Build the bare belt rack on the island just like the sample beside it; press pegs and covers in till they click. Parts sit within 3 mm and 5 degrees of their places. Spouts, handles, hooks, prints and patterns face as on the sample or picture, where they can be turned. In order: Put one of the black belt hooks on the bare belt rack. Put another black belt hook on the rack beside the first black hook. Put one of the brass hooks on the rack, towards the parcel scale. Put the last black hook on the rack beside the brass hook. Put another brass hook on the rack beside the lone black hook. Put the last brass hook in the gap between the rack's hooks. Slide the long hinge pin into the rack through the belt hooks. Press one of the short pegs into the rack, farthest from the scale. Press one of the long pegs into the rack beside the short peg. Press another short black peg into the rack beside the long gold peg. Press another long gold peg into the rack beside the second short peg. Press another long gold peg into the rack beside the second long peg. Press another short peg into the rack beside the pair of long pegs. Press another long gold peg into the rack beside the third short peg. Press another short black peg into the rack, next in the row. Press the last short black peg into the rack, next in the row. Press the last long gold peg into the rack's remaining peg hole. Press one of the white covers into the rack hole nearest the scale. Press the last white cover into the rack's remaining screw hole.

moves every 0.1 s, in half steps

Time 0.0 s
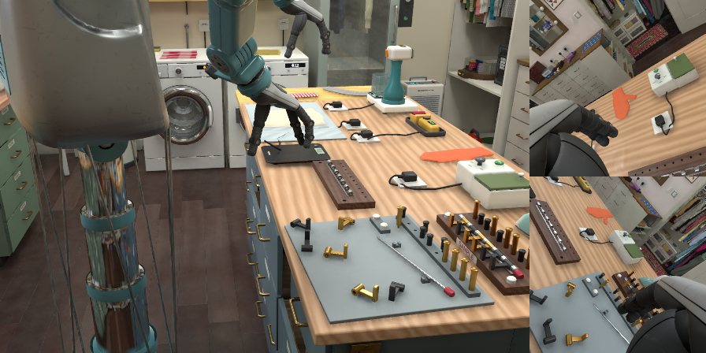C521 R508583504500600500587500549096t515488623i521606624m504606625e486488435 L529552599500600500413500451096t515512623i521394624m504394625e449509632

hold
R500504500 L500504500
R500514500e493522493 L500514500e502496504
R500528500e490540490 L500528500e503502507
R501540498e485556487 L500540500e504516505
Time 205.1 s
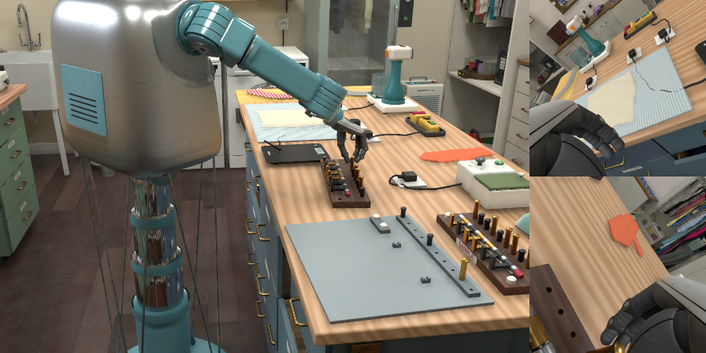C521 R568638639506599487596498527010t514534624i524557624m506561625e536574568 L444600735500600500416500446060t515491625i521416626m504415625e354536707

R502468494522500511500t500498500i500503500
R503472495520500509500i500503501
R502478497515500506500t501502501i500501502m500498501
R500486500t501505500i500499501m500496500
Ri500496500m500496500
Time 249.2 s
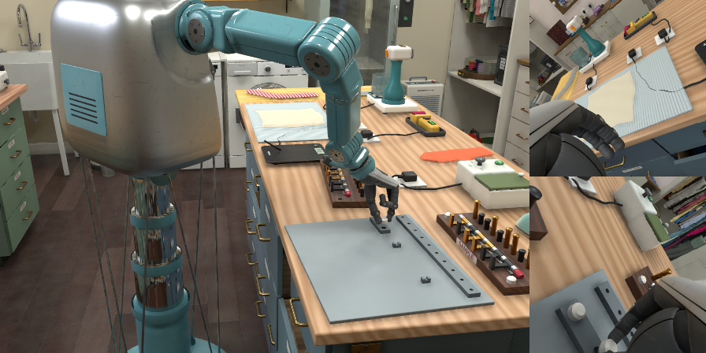C521 R573643548508598481593500537004t515535625i515564626m507544564e531536509 L444600734500600500416500446060t515491625i521416626m504415625e354536707

R495446531500504500500t501506498m500500502
R490440556500506500500
R486448576500506500500
R484462589500508500500
R484474596500508500500m500500501
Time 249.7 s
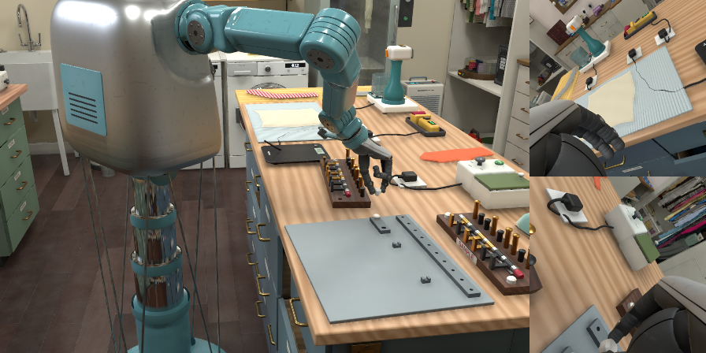C521 R570630564507598480595499532003t516536624i516564626m507544566e532535510 L444600735500600500416500446060t515491625i521416626m504415625e354536707

R483480601500508500500
R481488604500510500500e509606543
R481492607501510498500
R481494609501510498500
R481498607500510500500
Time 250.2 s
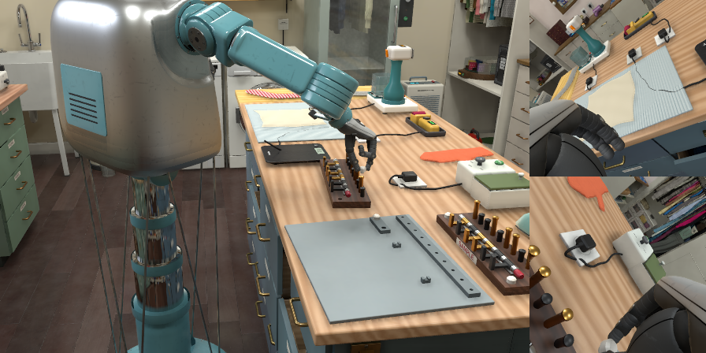C521 R566627589506598480597499525003t516536624i516564626m507544567e534563524 L444600734500600500416500446060t515491625i521416626m504415625e354536707

R481500607500510497500
R480500608500510497500
R479500610501510498500
R480500608501510498500i501492498
R481504607500510500500t501507498
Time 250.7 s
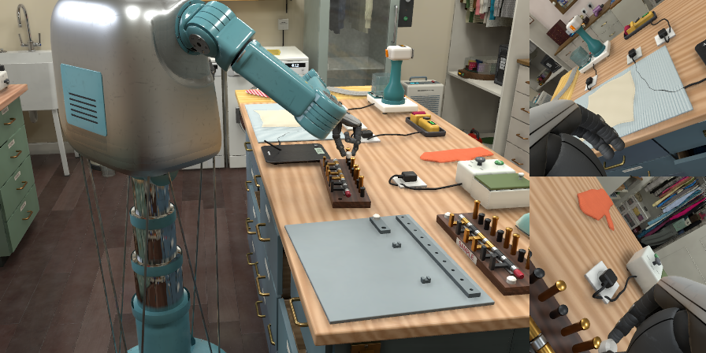C521 R560626621505598480599498514003t516536624i516564626m507544567e532580553 L444600735500600500416500446060t515491625i521416626m504415625e354536707

R481506607501510498500t501508498i501491497m500500499e482514615
R481510607501508498500t501509497i501490497m500501498e476504613
R481512604501508498500t501510497i501489497m500500497e469498610
R481518599501508498500t502512497m500501498e461494607
R484526596501510498500i502489497m500500498e456490604
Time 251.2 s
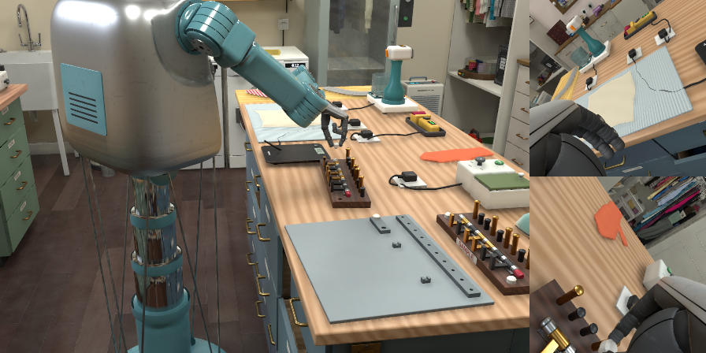C521 R555629649504598479600498505003t516536624i515563626m507545564e525582584 L444600734500600500416500446060t515491625i521416626m504415625e354536707

R485540587501508498500e450486599
R487550574501506498500
R492552546
R496546519
R499530504
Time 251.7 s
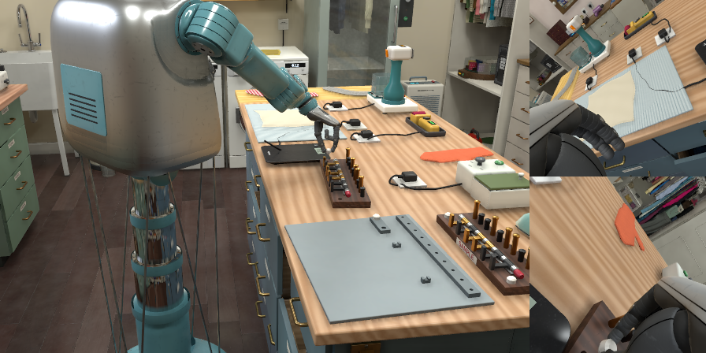C521 R552641665503598479600497500003t516536625i516563626m507545563e512578604 L444600735500600500416500446060t515491625i521416626m504415625e354536707

Rt501509497i501490497
Rt500506498i500493498
Rt500505498i500494498m500500502
R501502498500502500500m500500503
R500510497
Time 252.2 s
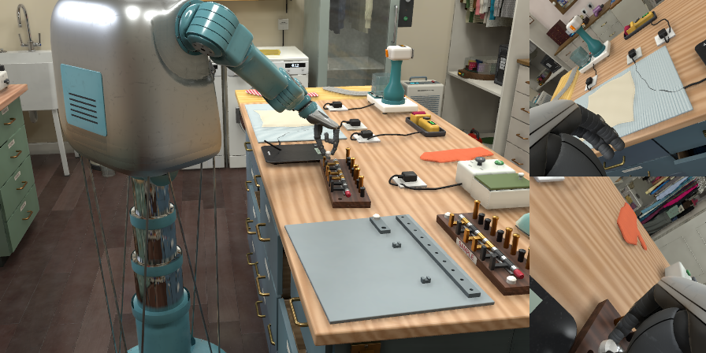C521 R552643665503598479600497500004t516535625i515563625m507544564e512578605 L444600734500600500416500446060t515491625i521416626m504415625e354536707

R497518500500500500500i501494499m500500502
R497520500
R497516500
R500512497
R501510498
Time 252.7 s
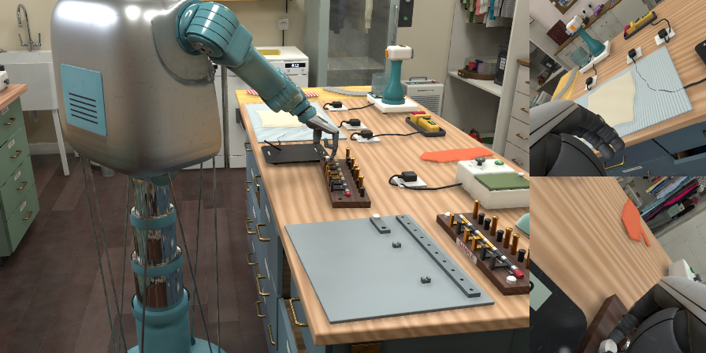C521 R551647665503598479600497500004t516535624i515563626m507544566e510579606 L444600734500600500416500446060t515491625i521416626m504415625e354536707

hold
hold
Rt502507498i501492498
Rt502508498i501491497m500500499
Rt502511497i501489497m500500498
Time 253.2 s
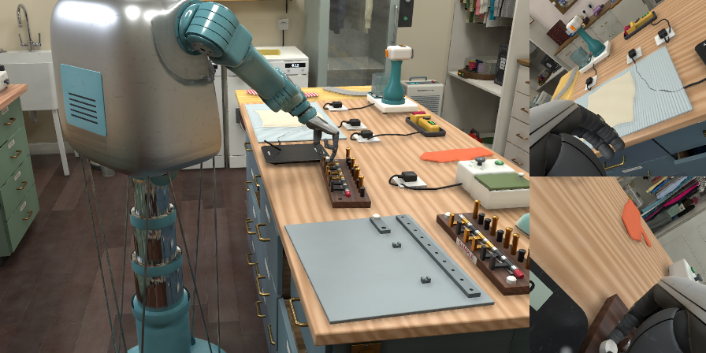C521 R552647665503598479600497500004t515535624i515563626m507544566e509578606 L444600734500600500416500446060t515491625i521416626m504415625e354536707

R500502497t503513496i502487496
Rt502510497i502490497
R501500498t500503499i500497499m500500501
Rt500499500i500501500
Rt500498500i500501500
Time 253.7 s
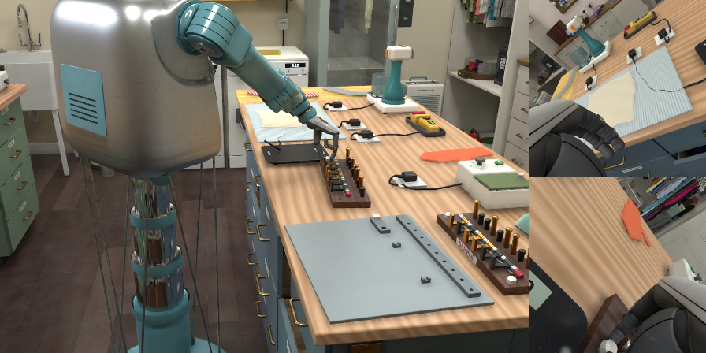C521 R552647665503598479600497500004t515535624i515564626m507544565e510579606 L444600734500600500416500446060t515491625i521416626m504415625e354536707

Rt500498500i500502500
Rt500497500i500502500
Rt500492500i500505500m500500502
Rt500490500
Rt500491500i500501500
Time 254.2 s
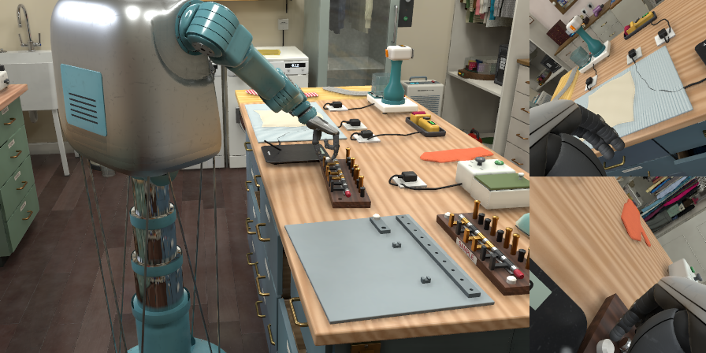C521 R552647665503598479600497500012t515529624i515568626m507544566e510579606 L444600734500600500416500446060t515491625i521416626m504415625e354536707

Rt500497500m499500506
R500500500502500501500t500501500
R500496500506500502500m500500502
R501492498512500501500m500500502
R505486496520500502500
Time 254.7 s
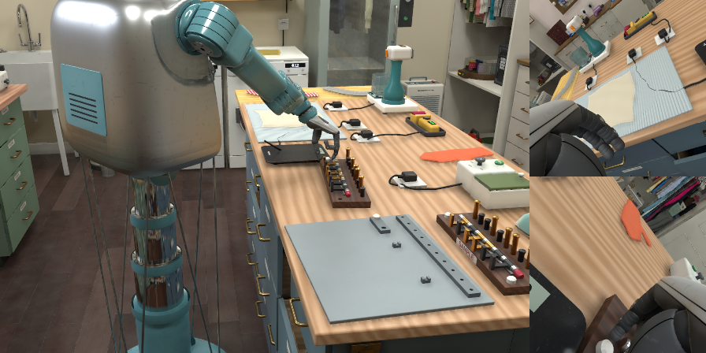C521 R552646665502599483600498500016t515525624i515568626m506544572e512580603 L444600735500600500416500446060t515491625i521416626m504415625e354536707

R506480495524500505500
R505482496521500505500m500500502
R504488498518500503500t500503500i500496500
R503492500t500505500i500494500
Rt500505500i500494500
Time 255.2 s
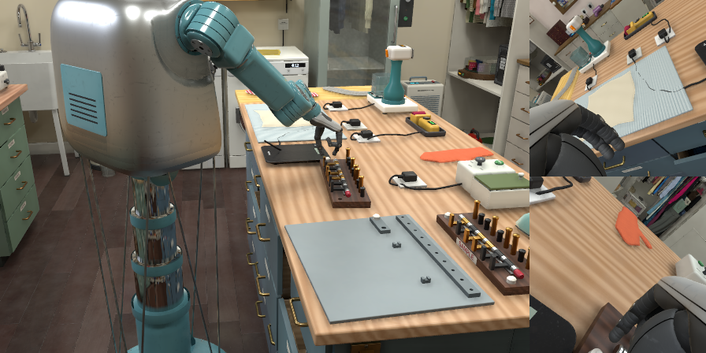C521 R553642665500600500600500500012t515528624i515565626m506544574e517584592 L444600734500600500416500446060t515491625i521416626m504415625e354536707

R500500500t500505500i501494500
R500504500t500504500i501494500
Rt500504500i501494500
R499504502t499505500i500494500
R500504500t499505500i500494500
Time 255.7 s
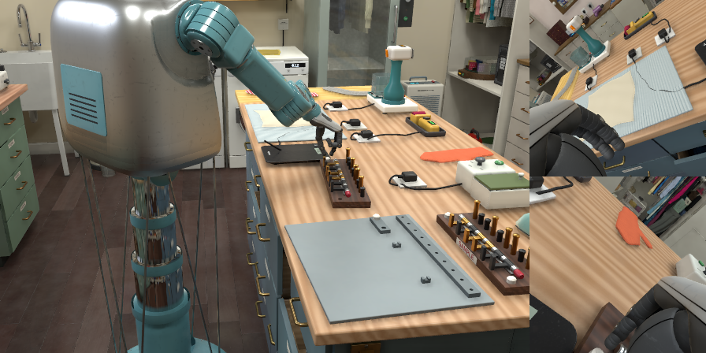C521 R553643665500600500600500500001t515534625i516556626m506544575e517584592 L444600734500600500416500446060t515491625i521416626m504415625e354536707

R500502500t500505500i501494499
Rt500505500
Rt500505500
Rt500503499i500498499
R500504500t500505498i500495498m500500498
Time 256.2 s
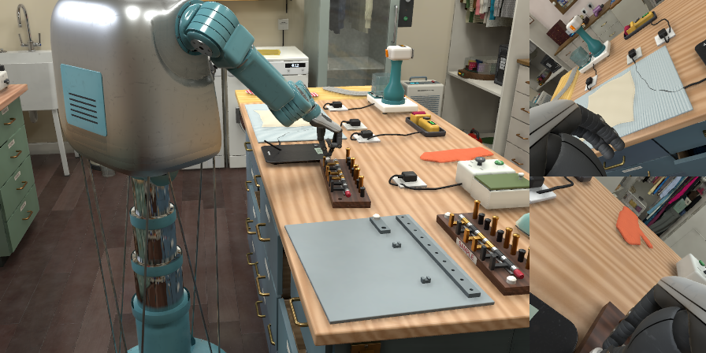C521 R553643665500600500600500500000t515540625i517552626m506544575e517585592 L444600734500600500416500446060t515491625i521416626m504415625e354536707

R498508499500498500500m500500497
R498510499i501495499m500500497
R500512497t501504499m500500497
R499520494m500500497
R497532490t501507497i501492497m500500497
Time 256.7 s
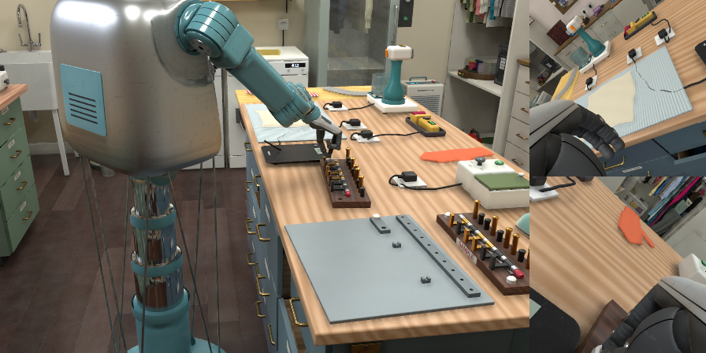C521 R553645664500600501600500501000t515540624i517550625m506544570e516585592 L444600734500600500416500446060t515491625i521416626m504415625e354536707

R497534490t501508497i501492497m500500497
Rt501507498i501493497m500500497
Rm500500497
hold
R499528492
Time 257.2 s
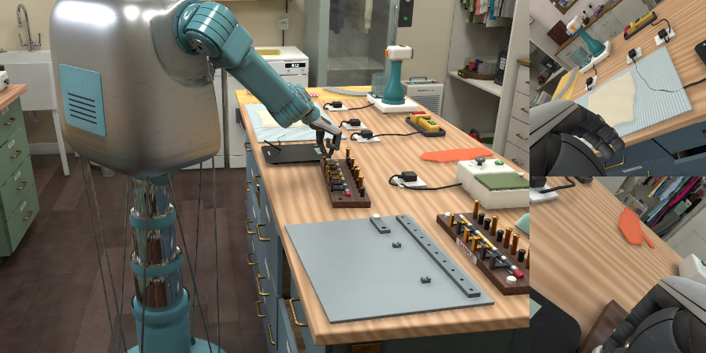C521 R553645664501600502600499501000t514540624i517551625m506544565e516585592 L444600734500600500416500446060t515491625i521416626m504415625e354536707

R499510494
R501490498i501493498
R501472498t501501499i500498499m500500502e514488498
R503456492t501491500i499510501m500500506
R505446469497502500500t501484500i499518500m500499508
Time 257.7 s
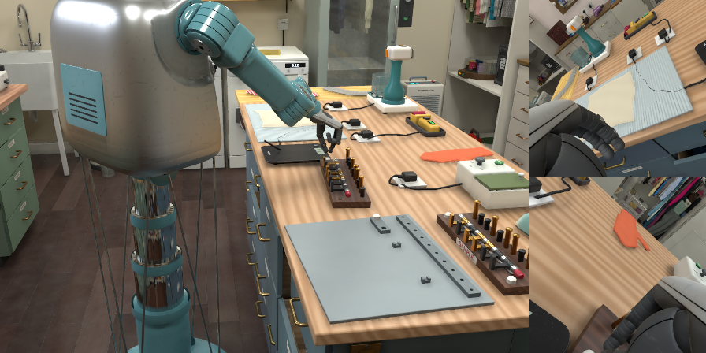C521 R553639663500600500600500501000t515536624i516555626m507544569e519584590 L444600734500600500416500446060t515491625i521416626m504415625e354536707

R511444446t500485500i498518500m500500506
R515452427496504499500m500500503
R518464412494504501500t500496500
R517476407494504501500i500501500
R519484403493504500500
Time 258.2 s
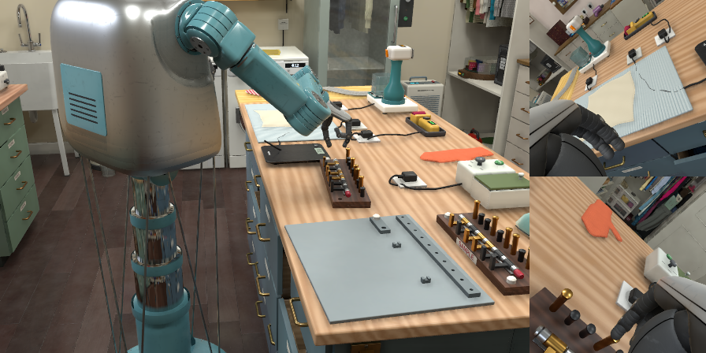C521 R557628641500600496600500497019t515523624i515570625m507544574e527584572 L444600734500600500416500446060t515491625i521416626m504415625e354536707

R520490402492504501500e524490417
R520492399492504501500e524484414
R521494397494506501500
R519498396494506501500
R519500396492504501500
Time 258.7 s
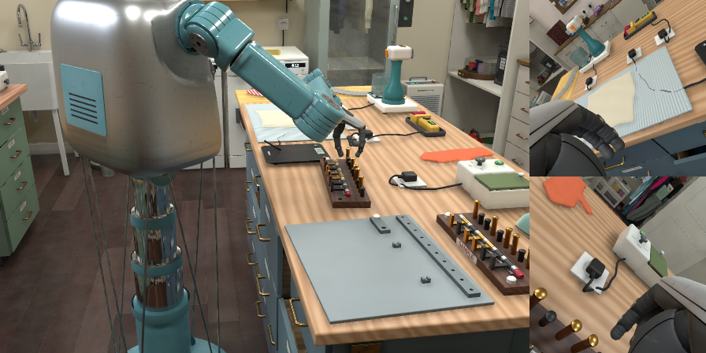C521 R562626616499600491600500493019t515523624i515570625m507544574e532581549 L444600734500600500416500446060t515491625i521416626m504415625e354536707

R520502399492504501500
R520504399494504501500
R520506399494506501500
R520508399493506500500e501442425
R520512402493504500500
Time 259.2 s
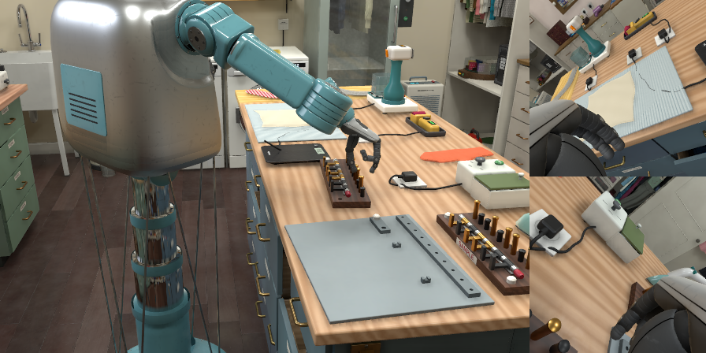C521 R568628586499599484599500489019t515523624i515570625m507544574e532569526 L444600734500600500416500446060t515491625i521416626m504415625e354536707

R519518403494504501500
R519522408494504501500
R516532416494504501500
R515544427494504501500
R509548453
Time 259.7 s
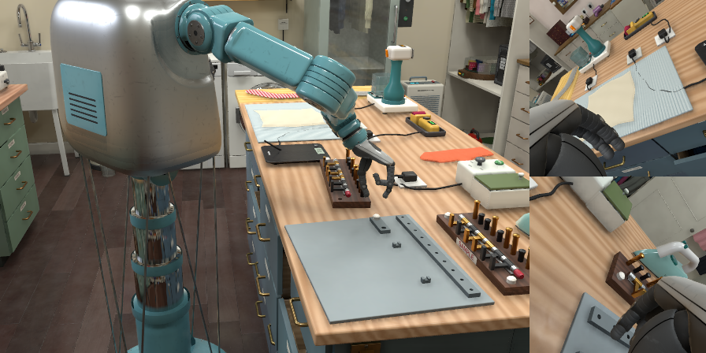C521 R572637563497598480599500485019t515523624i515570625m507544574e531555514 L444600734500600500416500446060t515491625i521416626m504415625e354536707

R505542476
R500526493
hold
R500500500
hold
R500502500
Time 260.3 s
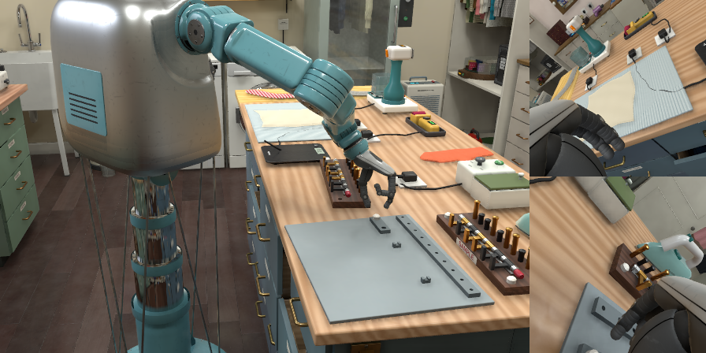C521 R572641562497598480599500486019t515523624i515570625m507544574e530557514 L444600734500600500416500446060t515491625i521416626m504415625e354536707

R500514497
R499528494
R500534493
R500532493
R498520496
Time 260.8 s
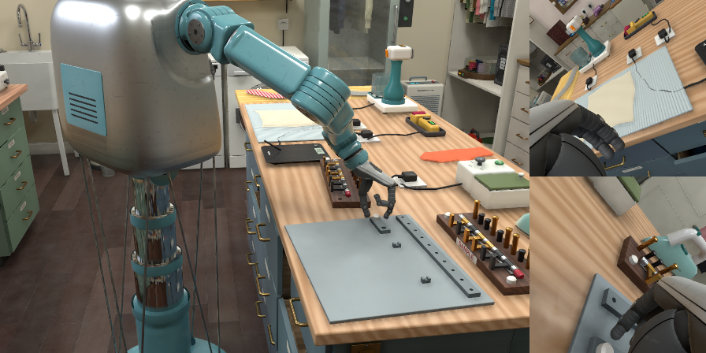C521 R572648560497598480599500485019t515523624i515570625m507544574e529561514 L444600734500600500416500446060t515491625i521416626m504415625e354536707

R498508499
hold
Rt500503500i500497500
Rt500505500i500495500
Ri500495500
Rt500504500i500495500
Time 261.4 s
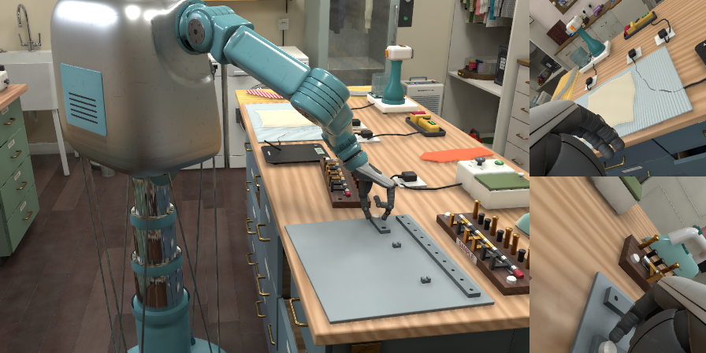C521 R572649560497598480599500486013t515527624i515566626m507544574e529562515 L444600734500600500416500446060t515491625i521416626m504415625e354536707

Rt500503500i500495500
Rt500503500i500499500
Rt500504500
Rt500504500
Rt500504500
Rt500505500
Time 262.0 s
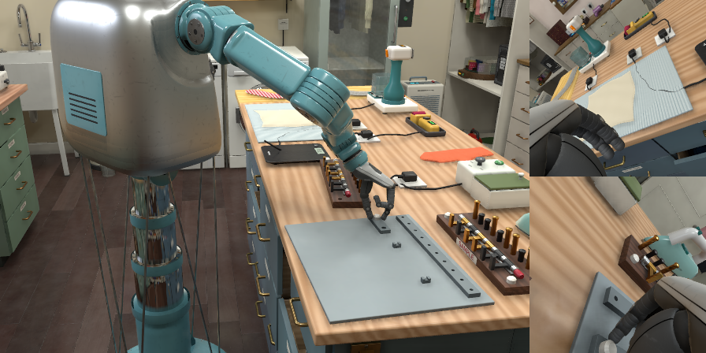C521 R572648560497598480599500486007t515532625i515565626m507544574e529562515 L444600734500600500416500446060t515491625i521416626m504415625e354536707

Rt500505500
Rt500505500
Rt501503499i501495499
Rt501506498i501491498m500500498
Rt501510496i502487496m500500497
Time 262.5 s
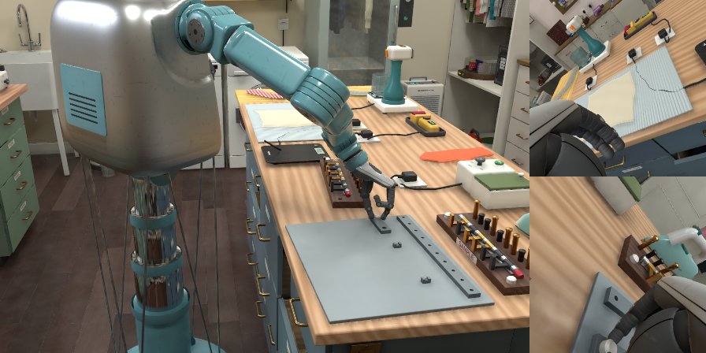C521 R572648560497598480599500485004t515535624i515563626m507544573e529562515 L444600734500600500416500446060t515491625i521416626m504415625e354536707

Rm500500497
Rt501510497m500500497
Rm500500497
Rm500500497
hold
Ri501490497m500500497
hold
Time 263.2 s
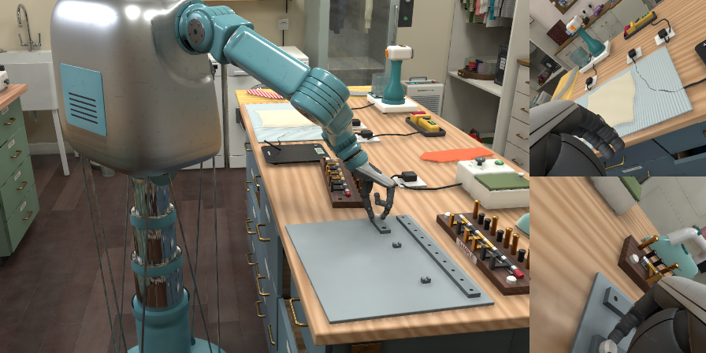C521 R572648560497598480599500486004t515535624i515562625m507544567e529562515 L444600734500600500416500446060t515491625i521416626m504415625e354536707

R497498500m500500497
R497492500
R497486500t501509497i501491498m500501498
R499480502t501506498i501495499
R495476507500502500500t501505499m499500500
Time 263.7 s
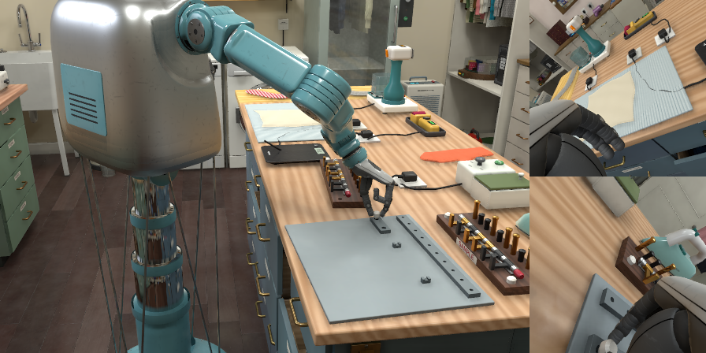C521 R571646560497598480599500485004t515535624i515563625m507545564e529560514 L444600734500600500416500446060t515491625i521416626m504415625e354536707

R490472517500506500500t500504499m500500502
R476474542498516499500
R459482564498524499500m500500502
R452490579500528497500t500506499e494578560
R449496582500528497500t501507498i501493498
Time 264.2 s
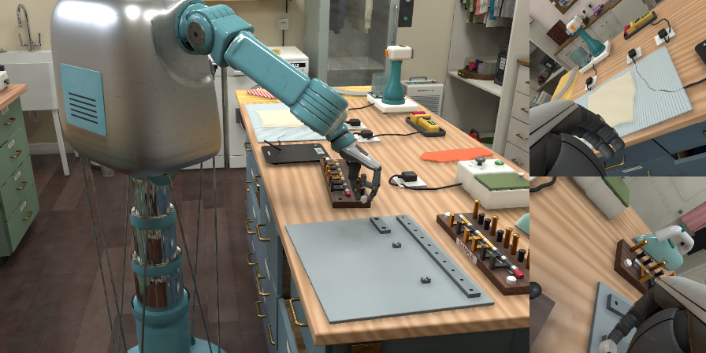C521 R563640573495598480595499470004t515534624i516563626m507544566e529570521 L444600734500600500416500446060t515491625i521416626m504415625e354536707

R449502579498528499500t500506499i500494499
R454508573498528499500t500505499i500495499
R465512556498520499500
R477516535498512499500t500506498i501493498
R490512515t500505498i501494498
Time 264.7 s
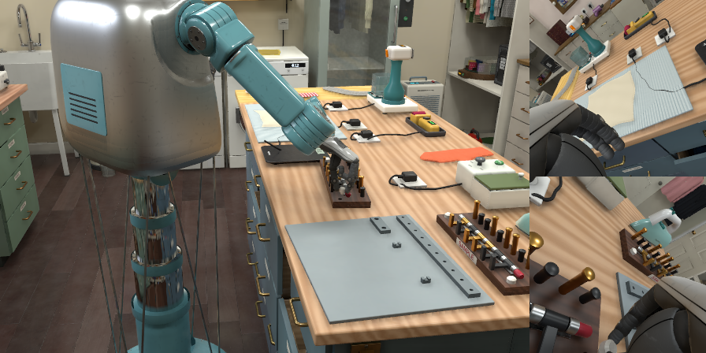C521 R553642590492598480587497451004t515535625i515563626m506544566e525586540 L444600735500600500416500446060t515491625i521416626m504415625e354536707

hold
hold
R500500500500500500500
R500502500
R499510502
R499518502
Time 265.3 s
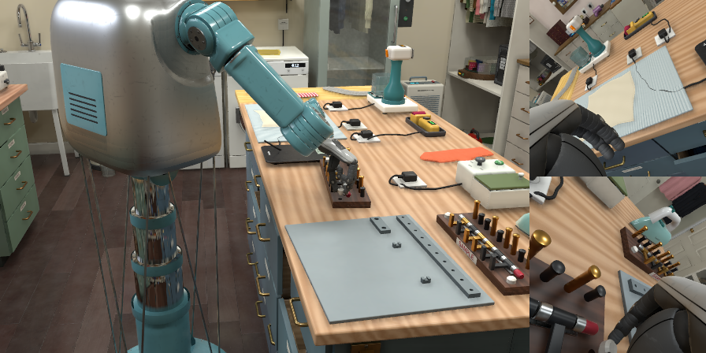C521 R553644590492598480587497450004t515534624i515563625m506544566e524586541 L444600734500600500416500446060t515491625i521416626m504415625e354536707

R499518502
R500516500
R498512499
R498510499
hold
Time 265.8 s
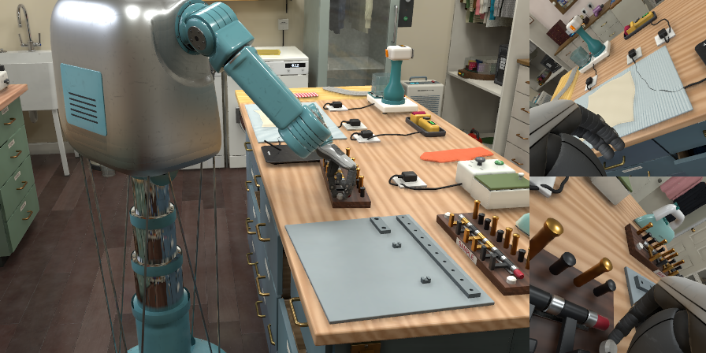C521 R552647590492598480587497450004t515535624i515563625m506544566e523588541 L444600734500600500416500446060t515491625i521416626m504415625e354536707

Ri501494499
Rt501506498i501492498
Rt501507498i501491497m500500498
Rt502510498i502489497
Rt502512497i502487496m500500498
